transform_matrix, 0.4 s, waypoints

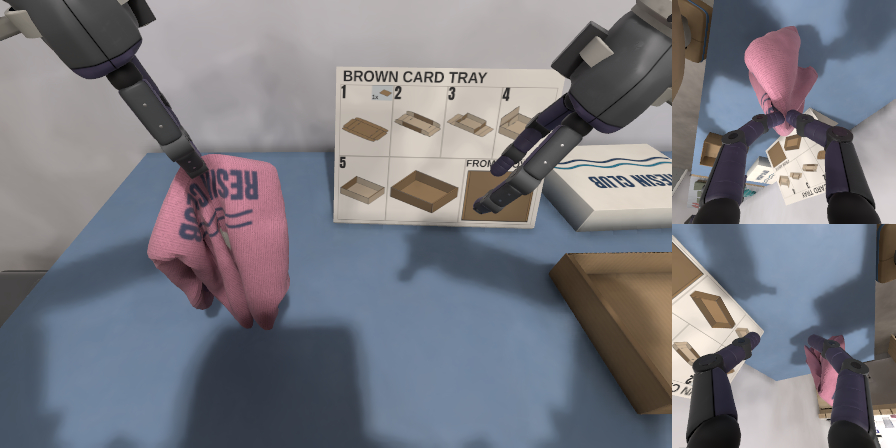R 359 -164 1061, 18 31 -93, -84 54 1, 56, tips 0 -37 146, 0 36 147. L 347 132 1094, 13 -20 -97, 84 55 0, 0, tips 0 10 144, 0 -6 142. Base. Head 0 45. Camera 116 0 1244, 70 0 -71, 0 -100 0
right matrix: -0.504 -0.844 0.182 0.359 -0.786 0.536 0.310 -0.164 -0.359 0.013 -0.933 1.061; gripper: 0.056; thumb: 0.000 -0.037 0.146; index: 0.000 0.036 0.147
left matrix: -0.531 0.837 0.133 0.347 0.814 0.548 -0.195 0.132 -0.236 0.005 -0.972 1.094; gripper: 0.000; thumb: 0.000 0.010 0.144; index: 0.000 -0.006 0.142
base: 0.000 0.000 0.000
head: 0.002 0.786

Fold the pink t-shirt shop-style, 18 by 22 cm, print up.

right matrix: -0.328 -0.935 0.130 0.356 -0.850 0.353 0.392 -0.125 -0.412 0.018 -0.911 1.077; gripper: 0.058; index: 0.000 0.038 0.147
left matrix: -0.347 0.933 0.095 0.349 0.904 0.359 -0.232 0.108 -0.250 0.006 -0.968 1.090; thumb: 0.000 -0.016 0.128; index: 0.000 0.028 0.119
